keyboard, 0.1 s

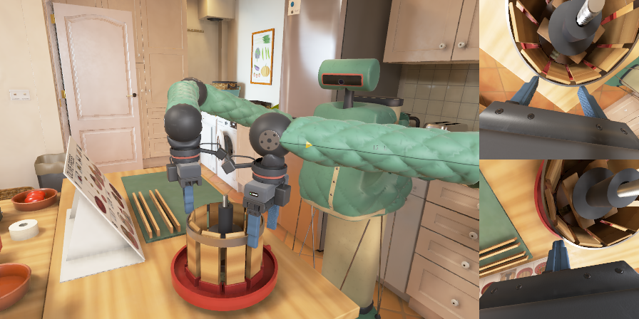R -116 318 658, 4 100 -3, 35 -4 -94, 0. L 56 320 554, -4 100 2, 52 0 85, 76. Base. Camera 476, 1 28 96, 100 -2 0

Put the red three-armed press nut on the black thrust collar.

R> a3 w2 L> d4 s2
